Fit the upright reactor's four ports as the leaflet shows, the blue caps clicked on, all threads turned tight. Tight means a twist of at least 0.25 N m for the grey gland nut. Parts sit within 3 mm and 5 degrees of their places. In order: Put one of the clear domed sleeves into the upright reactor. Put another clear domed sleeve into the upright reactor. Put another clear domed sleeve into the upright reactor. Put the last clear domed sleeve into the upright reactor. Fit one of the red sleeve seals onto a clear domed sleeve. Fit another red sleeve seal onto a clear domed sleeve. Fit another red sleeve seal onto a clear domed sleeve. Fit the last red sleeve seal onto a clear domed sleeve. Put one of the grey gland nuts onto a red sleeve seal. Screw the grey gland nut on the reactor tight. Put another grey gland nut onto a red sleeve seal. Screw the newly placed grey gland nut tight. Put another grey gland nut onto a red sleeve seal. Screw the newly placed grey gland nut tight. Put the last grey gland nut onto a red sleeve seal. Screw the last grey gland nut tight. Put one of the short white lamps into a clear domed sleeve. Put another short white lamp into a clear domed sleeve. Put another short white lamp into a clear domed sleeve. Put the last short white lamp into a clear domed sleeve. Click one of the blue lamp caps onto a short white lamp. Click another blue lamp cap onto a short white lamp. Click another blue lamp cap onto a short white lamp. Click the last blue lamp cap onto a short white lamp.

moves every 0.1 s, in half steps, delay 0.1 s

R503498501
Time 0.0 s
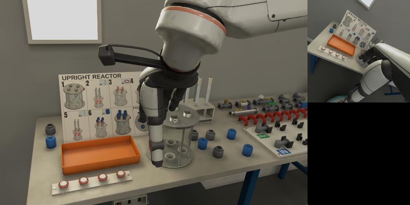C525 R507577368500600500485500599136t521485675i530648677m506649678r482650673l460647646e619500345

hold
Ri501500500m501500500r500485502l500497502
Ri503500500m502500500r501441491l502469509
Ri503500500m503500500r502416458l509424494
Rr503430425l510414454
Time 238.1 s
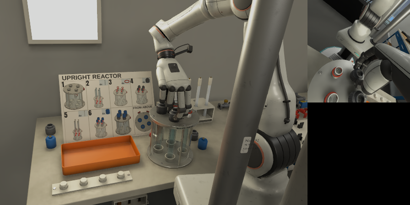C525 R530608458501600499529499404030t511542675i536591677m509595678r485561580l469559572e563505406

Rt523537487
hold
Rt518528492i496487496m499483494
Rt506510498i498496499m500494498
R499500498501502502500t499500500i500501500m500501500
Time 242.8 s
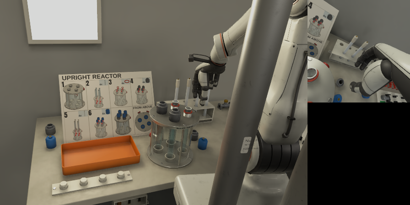C525 R560613502501600499487501599054t521529677i534604678m509604678r486557594l470555585e578500380

R504530498501474502500
R504530498501472502500
R503530501501472502500
R502530499501472502500
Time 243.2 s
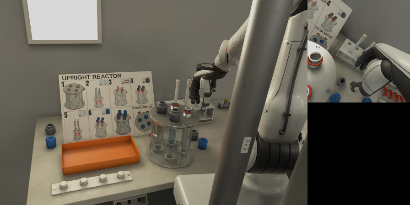C525 R561620502501600500467501594054t521529677i534604678m509604678r486557594l470555585e578500386

R502532499501470502500
R502534499500468500500
R502542499500462500500
R502548499501454502500
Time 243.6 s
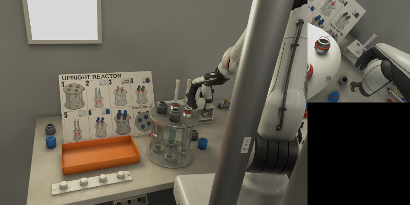C525 R561627502501600500445501584054t521529677i534604678m509604678r486557594l470555585e579502396

R502554499501448502500
R502562499500440500500
R502564499498442501500
R502550499498454501500
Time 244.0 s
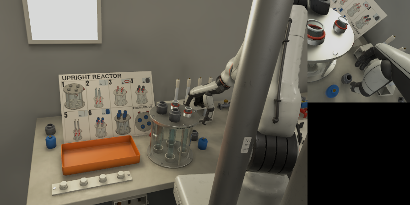C525 R561640502500600500416500554054t521529677i534604678m509604678r486557594l470555585e583507415

R501532497500470500500
R501512497501486502500
R501502497
R502498499500500500500
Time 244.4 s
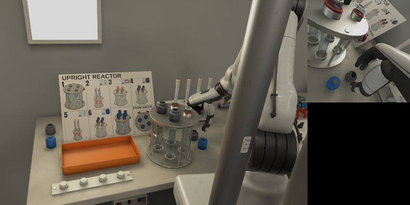C525 R561646502500600500407500537054t521529677i534604678m509604678r486557594l470555585e584510421

hold
R499498498
hold
hold
R499498498
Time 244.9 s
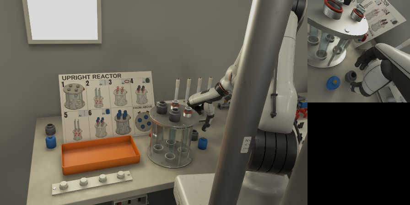C525 R561646502500600500407500537054t521529677i534604678m509604678r486557594l470555585e584510421

R498498496
hold
hold
R500510500
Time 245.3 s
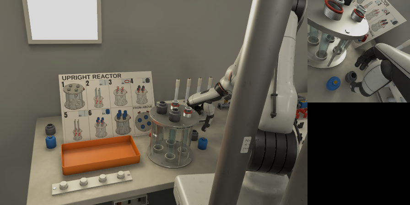C525 R560646502500600500407500537054t521529677i534604678m509604678r486557594l470555585e584510421

R499524498
R499532498
R499532498
R499528498
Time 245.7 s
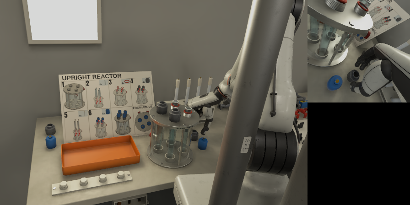C525 R560651502500600500407500537054t521529677i534604678m509604678r486557594l470555585e584512424

R501524497
R501512497
hold
hold
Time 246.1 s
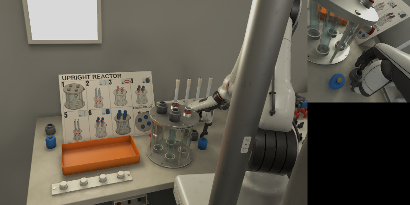C525 R560656502500600500407500537054t521529677i534604678m509604678r486557594l470555585e585514427

Rt501505500i500498500m500497500
Rt501507500i500496500m500495500
Ri500496500m500495500
Rt500505500i500496500m500495500
Rt500504500i500496500m500495500
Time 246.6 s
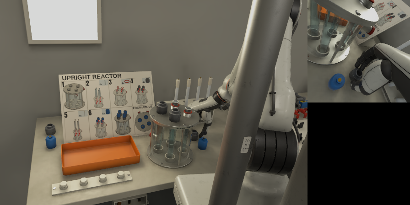C525 R560656502500600500407500537044t522535677i534601678m509600678r486557594l470555585e584514427

Rt500504500i500496500m500495500
Rt500504500i500496500m500495500
Rt499500500i500496500m501500500
Rt500505499i500499500m500498499
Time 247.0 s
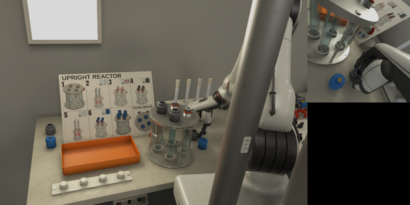C525 R560656502500600500407500537036t522538677i534596678m509595678r486557594l470555585e585514427

Rt501516496i499495498m500493497r500500497l500501497
Rt502525493i498490497m499488496r500500496l501500496
Rt502520495i499491498m499490497r500500496l501500496
Rr500500496l501501496
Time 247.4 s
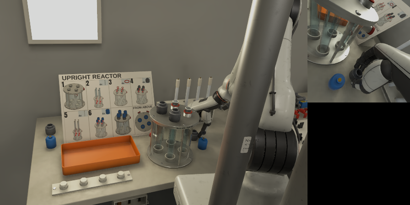C525 R560656502500600500407500537033t522540676i533596678m509594678r486557590l470556581e584514427

Rt501518495m500490497r500500496l501501496
Rr500501496
Rr500501496l500501497
Rr500501496l500500497
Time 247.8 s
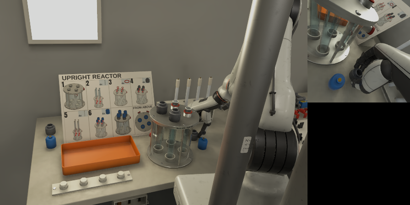C525 R560656502500600500407500537033t522540676i534595678m508594678r486557586l471557577e584514427

R500496500r499501496l500501497
R500478500500504500500
R501456497500508500500r499502498l500501498
R501430497500518500500
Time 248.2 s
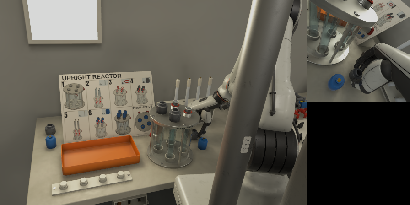C525 R560654502500600500407500538033t522541676i534595678m509594678r486558582l470558574e584513426

R501412497500530500500t501521494i498490497m500489496r500502498l500501499
R499400498500536500500t501523493i498488497m500487495r500502498l500501499
R499398498500538500500t501526492i498487497m500486495
R500396500500538500500
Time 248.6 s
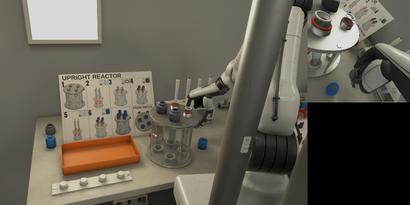C525 R560633502500600500419499559033t522541676i534595678m509594678r486561579l469559572e581503404

R498396496500538500500
R489404492499538498500
R479414486499538498500
R471426481500536500500
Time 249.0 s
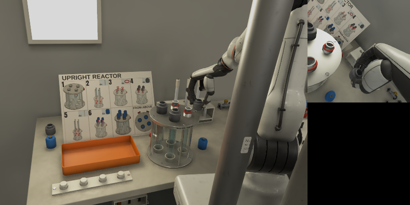C525 R559614501500600500437500578033t522541676i534595678m509594678r486561579l469559572e579501388

R465444475498530501500
R461458470498528501500
R456462470500528500500
R453468468500526500500
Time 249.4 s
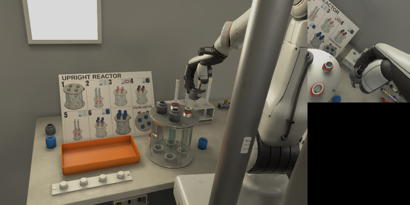C525 R551600495500600500461500592033t522541676i534595678m509594678r486561579l469559572e580501368

R451476464498524501500
R449478465498524501500
R449480465500526500500
R449484465498526501500
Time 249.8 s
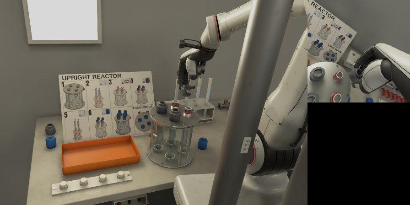C525 R539594487500600500480500598033t522541676i534595678m509594678r486561579l469559572e585502362

R462500474498524501500
R477518485500522500500
R490522494500514500500
hold
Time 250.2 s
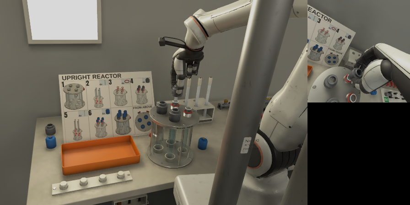C525 R532595482500600501496499600033t522541676i534595678m509594678r486561579l469559572e588502363

R502500499498500501500t501525492
Rt500517495i499491497m500490496
hold
R502510499
